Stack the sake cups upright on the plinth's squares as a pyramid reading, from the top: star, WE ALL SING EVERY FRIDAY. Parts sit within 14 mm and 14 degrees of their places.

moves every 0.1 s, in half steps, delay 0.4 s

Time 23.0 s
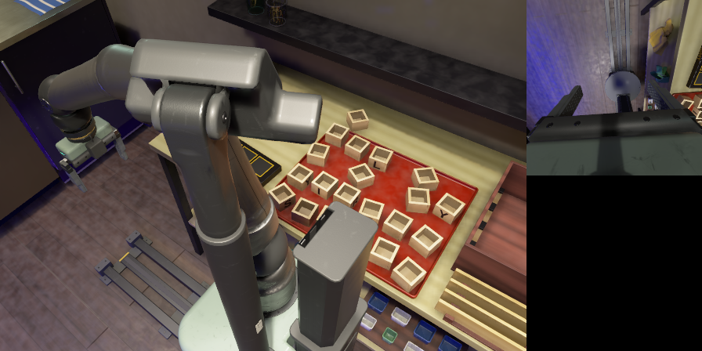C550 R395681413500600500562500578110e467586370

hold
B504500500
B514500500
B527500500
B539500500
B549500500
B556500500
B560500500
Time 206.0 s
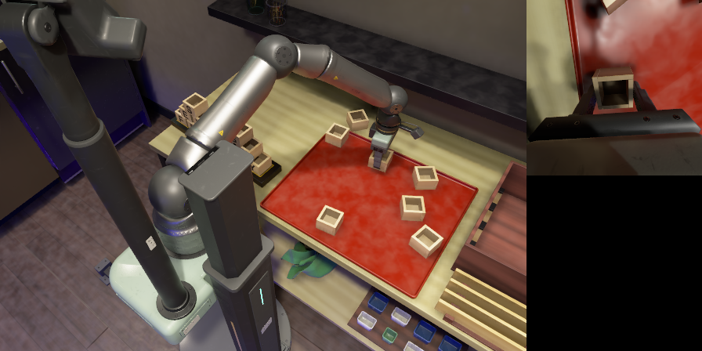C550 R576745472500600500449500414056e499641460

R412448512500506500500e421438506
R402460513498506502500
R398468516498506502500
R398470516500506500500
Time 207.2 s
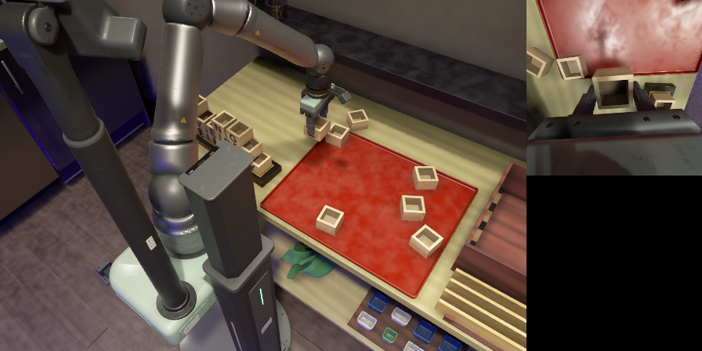C550 R524715479501600501440501420056e456606455

R398474516500506500500
R398474516500504502500
R398474516500504502500
R400480514498506500500
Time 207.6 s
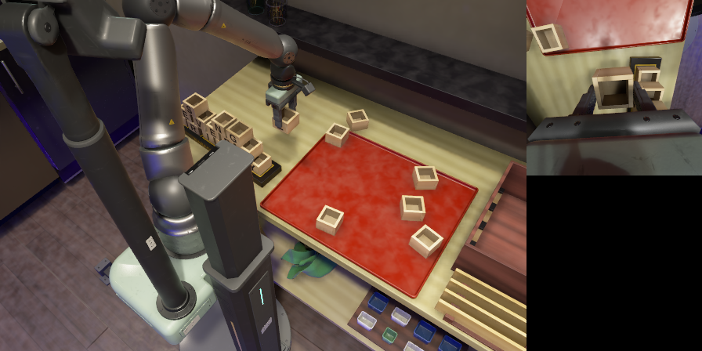C550 R501709483501600500437501422056e440598446

R404486513498506500500
R423500511
R447510507500502502500
R473510505
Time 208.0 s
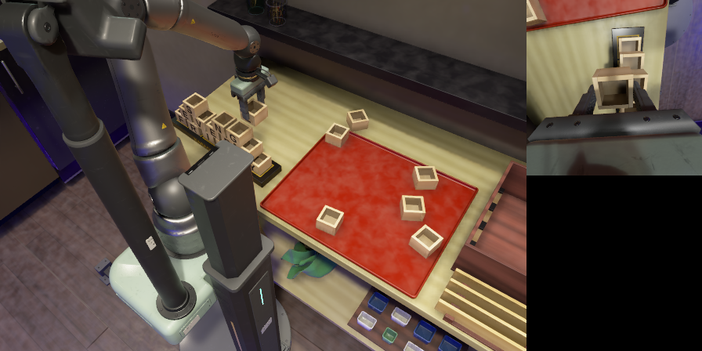C550 R478703486501600500434501425056e428592434

hold
hold
hold
R500518500502500500500
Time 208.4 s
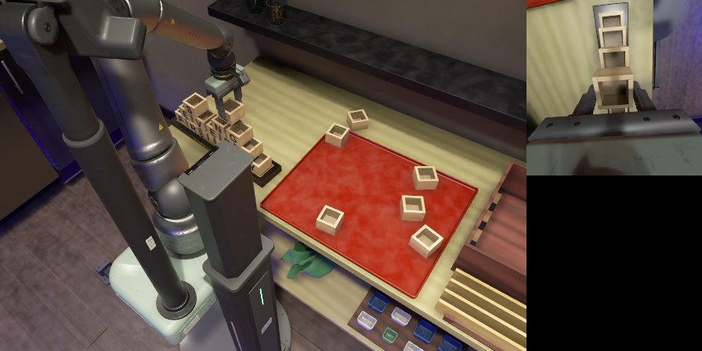C550 R463703488501600500432500427056e422591428

R500536500502502500500
R500532500
R500520500
R500510500
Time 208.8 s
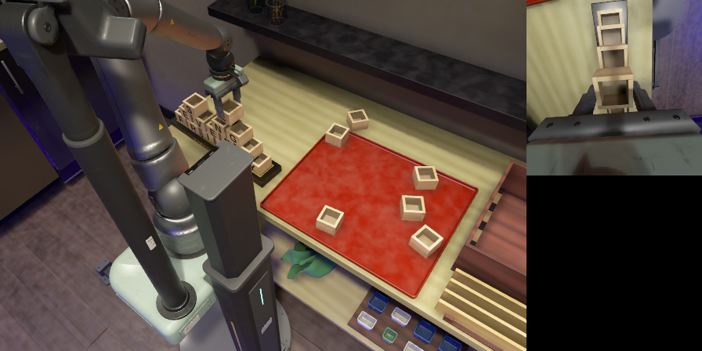C550 R463704488500600500432500427056e422591428

R500506500500500500518
hold
R500500500
hold
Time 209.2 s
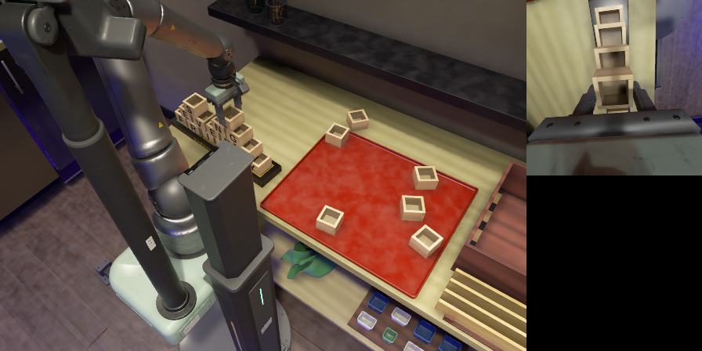C550 R463710488500600500431500428056e421593433

hold
hold
R500476500
R502452498
R519438492496502500500
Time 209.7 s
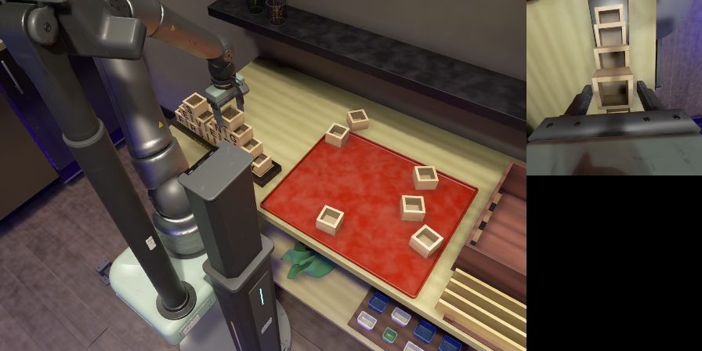C550 R463711488500600500431501427074e421593433

R541442488494504497500
R567476488495506493500
R585514490493508491503
R590536509491508491500
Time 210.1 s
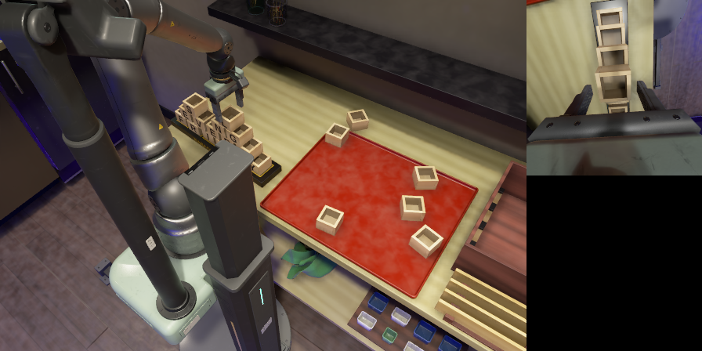C550 R464704488500600500431500428074e422591429

R588542525491508493500
R583542536491508493500
R580542544493508491500
R578542548493508491500
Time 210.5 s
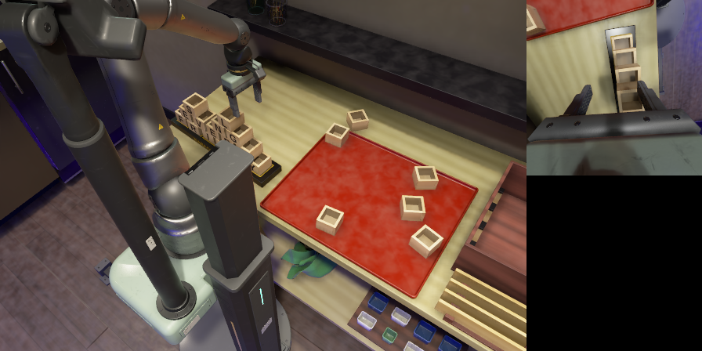C550 R479701486505600495427500431077e424592431

R575540552493508493500
R573542551493506493500
R571544551493506491500
R569546551493508491500
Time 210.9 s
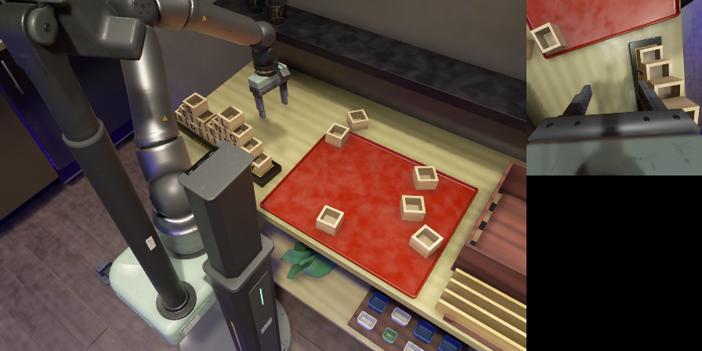C550 R498710494510599487423500436077e428604454

R568552549493508493500
R560558542493508493500
R549562535493506493500
R532558525494504495500
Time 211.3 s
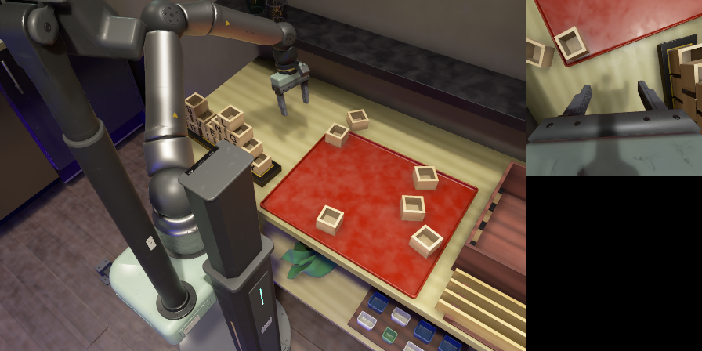C550 R514720506514597480420500440077e437621471

R517548512496504496500
R508526505
hold
R500498500500500500500
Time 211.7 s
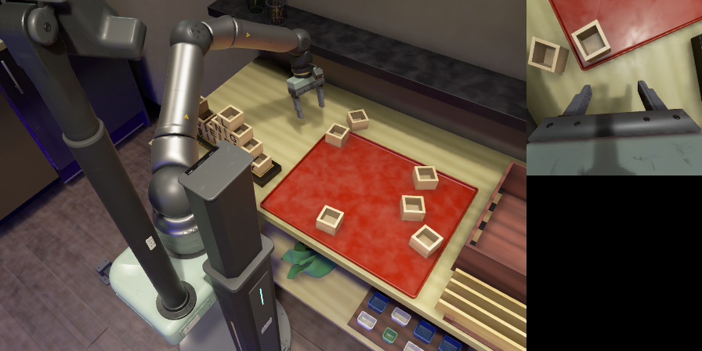C550 R527733514517595473417499445077e447640482

hold
hold
R511498489500484498460
R522496476498468498460
